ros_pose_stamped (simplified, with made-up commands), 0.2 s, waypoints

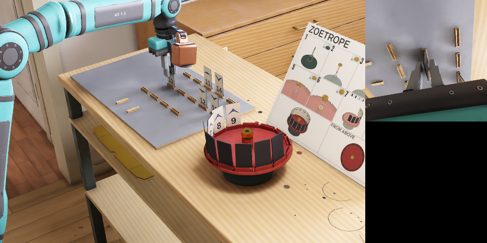R 747 294 65, 0 0 -100, 98 17 0, 16. Camera 178 -1332 888, 30 81 -51, 92 -39 -8
pose: {position: {x: 0.7467, y: 0.2937, z: 0.0655}, orientation: {x: 0.643, y: 0.766, z: -0.001, w: 0.001}}
gripper: {position: 0.0163}

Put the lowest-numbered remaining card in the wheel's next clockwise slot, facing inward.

pose: {position: {x: 0.7464, y: 0.2929, z: 0.0659}, orientation: {x: 0.643, y: 0.766, z: 0.002, w: 0.001}}
gripper: {position: 0.0003}
